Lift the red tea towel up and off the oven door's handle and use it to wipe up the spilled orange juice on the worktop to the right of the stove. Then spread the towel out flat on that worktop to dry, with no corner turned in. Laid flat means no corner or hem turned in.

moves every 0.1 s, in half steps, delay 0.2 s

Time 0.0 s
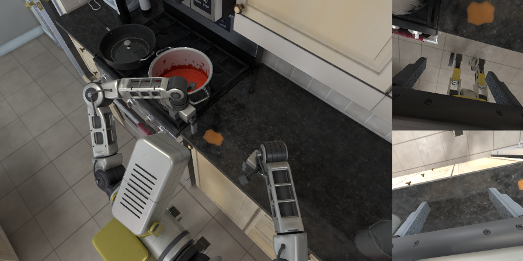C559 R544709325500600500429500570110e546667254 L478715388500600500571500430110e407673393

hold
R502498499500502500500 L497496507503502500500
R504496499501504502500 L494492516509506499467
R508494497503508500500 L489482533516512496500
R509490496504512502500 L482470550525518494482
R514486495505516504500 L476460566534524493500
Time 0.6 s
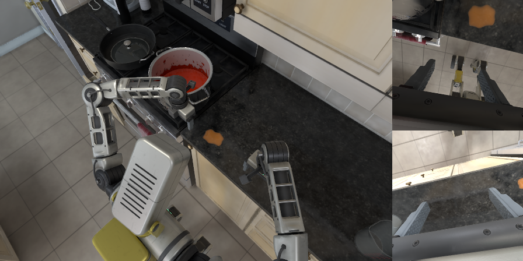C559 R545708325499600501432499573110e546667254 L476712393502600509567505425064e405673393

R517484493505520504500 L470454578540528491500
R519484492505520504500 L468448585543528491500e447510494
R518484494505520504500 L466444589544528493500e448512493
R520484493507522503500 L466446589546528496500e449520497
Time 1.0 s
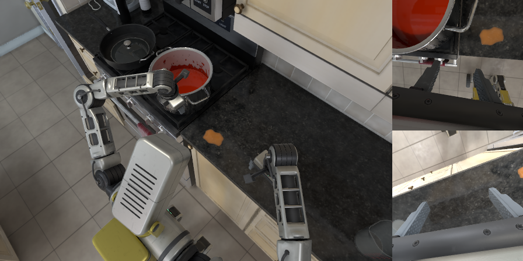C559 R548704323497600505442494581110e546668251 L470703408512594533553522418062e395675393

R520484493507522503500 L466448589546526496500e450528499
R517482493505520504500 L466448589546524496500e451534501
R517482493505520504500 L464450590548524498500e454546508
R520484493507520503500 L462454591549524499500e457556512
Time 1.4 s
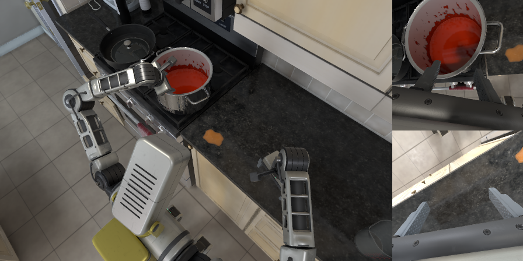C559 R552701322496599510456489589110e546668248 L462691428525576560538549421062e384681392

R520484493507522503500 L459458591550522501500
R520482493505522504500 L458464589550518504500
R520482493505520504500 L457470588551516505500
R518484494505520504500 L453478586552516507500
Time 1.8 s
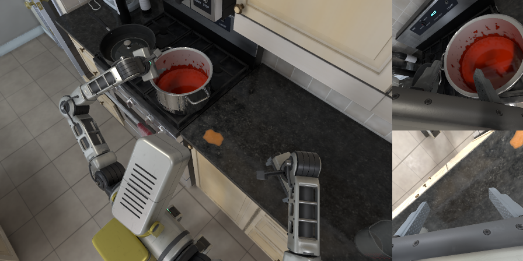C559 R557697320495599516471484594110e546668246 L454682448536551578525576440062e375693394

R518484494505520504496e504508492 L451486582551514510500
R520482493507520503500e507510493 L449496576553510511500
R521484492507522503500 L449506569552508514500
R520484493505522504500 L446514559550508518500
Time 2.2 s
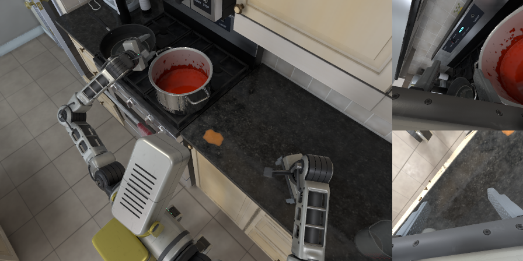C559 R561693319495598521487479597106e547670244 L443679467542520588514595471062e366708392

R520482493506520505500 L445522550548506519500
R520482493506520505500 L446532539550506521500
R520484493507522503500 L448538527548506525500e475564469
R520484493507522503500 L448546517545504529500
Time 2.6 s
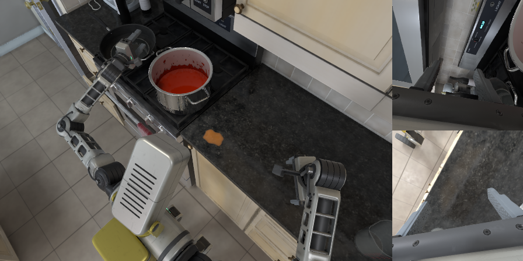C559 R565689317496596526503474596106e547670243 L431684478546493589499600509062e359722386

R520482493505520504500 L450552506544506530500
R520482493505520504500 L455562496542508531500
R520482493507520503500 L456564487542508534500
R520484493507520503500 L459568478539510536500
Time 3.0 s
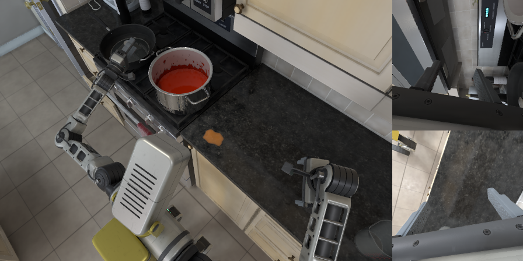C559 R570685315498595532522469593106e546670242 L419697479555474580475586545062e353732378

R520484493505522504500e504506499 L462572468537512538500
R521482492505522504500 L465578461534516537500
R521484492505520504500 L468584456530518538500
R519482492507520503500 L472586451526520540500
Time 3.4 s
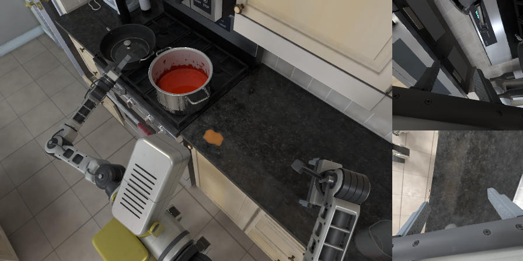C559 R574682314501593536535466587106e547670241 L411712473567471568460564566062e347729369

R520482493507520503500 L470584448525524538500
R521484492505522504500 L470584445521526536500e493498483
R521484492505522504496 L471586442519526536500
R520482493507520503500 L470584441516530536500
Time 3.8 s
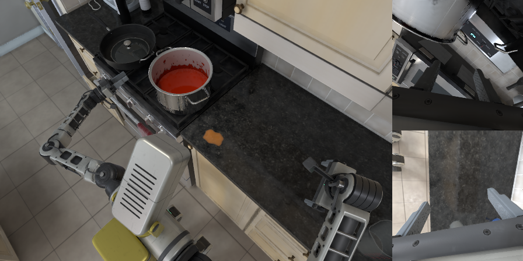C559 R579678312504592539550464579106e546670241 L404731462584483551458537583062e344728364

R520482493507520503500 L466584439514532537500
R521482492505520504500 L464584440512534538500
R521482492505522504500 L462582444511536536500
R521484492505522504500 L464578450509538536500
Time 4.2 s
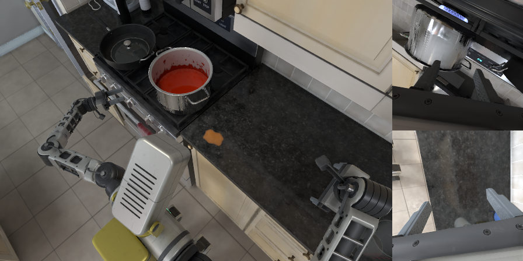C559 R583674310508590543562462568102e545669241 L396750448596504529471517594062e344726364

R520484493507520503500 L466574456509538536500
R520482493507520503500 L467570465509538536500
R521482492507522503500e501500509 L471564477509540536500
R520484493505520504500e501500509 L477554489509538533500
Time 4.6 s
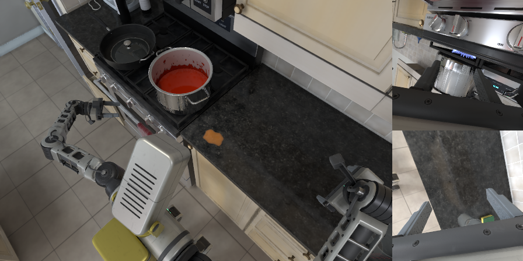C559 R588670309513588545573461555102e545668242 L388766438596529502496505600062e348724371

R518488494505516504497 L483542500509532530500
R514490495504512502497 L488528504509524523500
R509494496501508502500 L494518505506516515500
R503496498500504500500 L498510504503508508500
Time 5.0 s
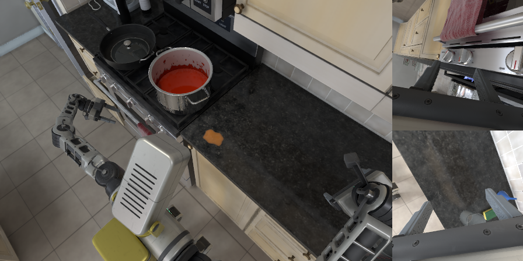C559 R592667307517587547581461544099e545668244 L384776437585550482520500598062e355722382

R502498499500502500500
hold
L500498500500500500500
hold
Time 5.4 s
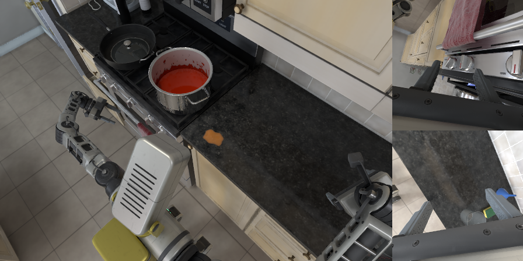C559 R592666307518587546582461542099e544667244 L383777438582553480524500597062e357722384

hold
R500502500 L498502501
R500508500e500508497 L501508502e502504503
R500514500e500516500 L501516502e501514502
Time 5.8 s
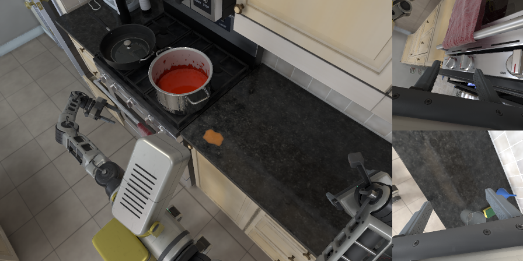C559 R592667307518587546582461542099e545667244 L383777438582553480524500597062e357722384

R500520500e498524501 L500522500e500522500
R498528501e498528501 L500528500e500528500
R500534500e500536500 L500534500e500536500
R500540500e500540497 L500540500e501538502
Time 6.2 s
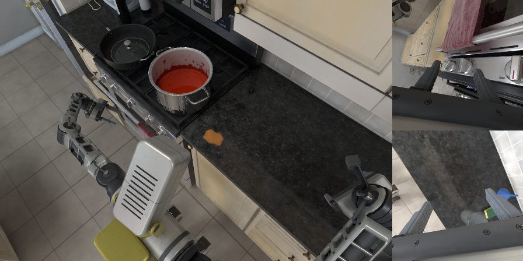C559 R592671307518587546582461542099e545672244 L383782438582553480524500597062e357726385

R500548500e501544492 L500546500e504538505
R500548500e501544492 L500548500e504540505
R500542500e502542496 L500544500e502540503
R500538500e499538498 L500538500e501538502
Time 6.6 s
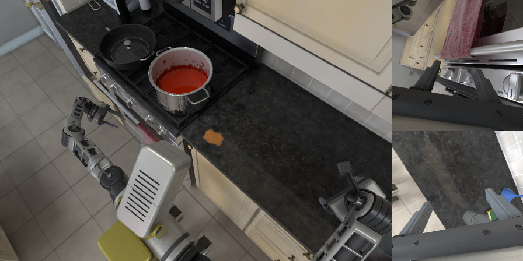C559 R592683307518587546582461542099e545682243 L383793438582553480524500597062e358735385

R500538500e500538500 L500538500e500538500
R500536500e498538501 L500536500e500538500
R500538500e500538500 L500536500e500538500
R500536500e500538500 L500536500e500538500
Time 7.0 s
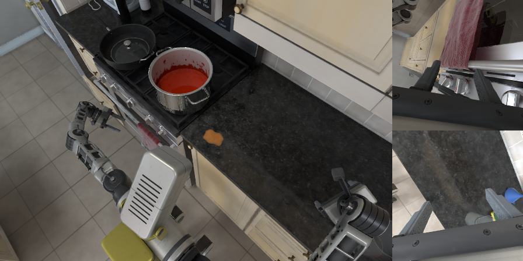C559 R592690307518587546582461542099e545690243 L383801438582553480524500597062e358743386

R500536500e498538501 L500536500e500538500
R500540500e500540500 L498540501e500540500
R500538500e500540500 L500540500e500540500
R500538500e500538500 L500538500e500538500
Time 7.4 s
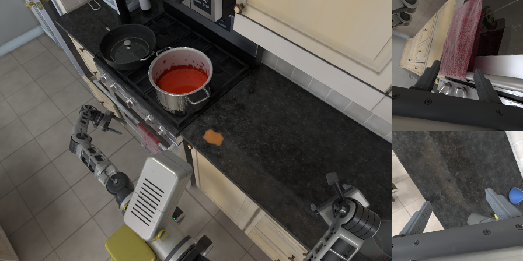C559 R592699307518587546582461542099e545699243 L383809438582553480524500597062e358752385

R500538500e498538501 L500538500e500538500
R500540500e499540498 L500540500e501540502
R500538500e498538501 L500538500e500540500
R500540500e500540500 L500540500e500540500
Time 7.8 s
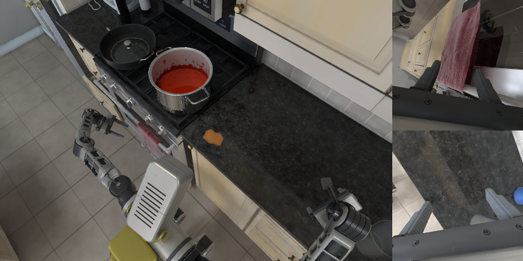C559 R592707307518587546582461542099e545707243 L383818438582553480524500597062e358760386

R500540500e500540500 L500540500e500540500
R500540500e500540500 L501538502e500540500
R500538500e498540501 L500538500e500540500
R498540501e500542500 L500542500e500540500
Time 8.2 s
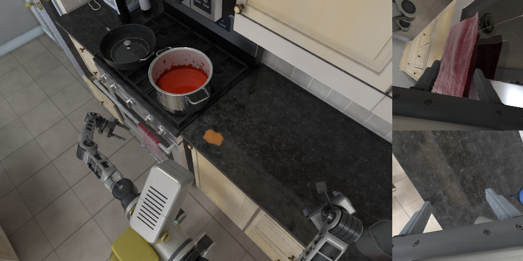C559 R592716307518587546582461542099e545716243 L384826438582553480524500597062e358769386

R500540500e500540500 L500540500e500542500
R500538500e500538500 L500538500e499540498
R500536500e500538500 L499536498e499538498
R500540500e500540497 L500540500e501536502
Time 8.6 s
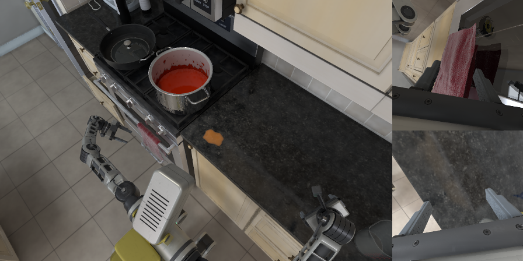C559 R592725307518587546582461542099e545725243 L384835438583553480524500597062e358778385

R500538500e500538500 L500538500e501538502
R500534500e498536501 L500534500e500538500
R500536500e500536500 L500536500e500536500
R500536500e498536501 L500536500e500536500
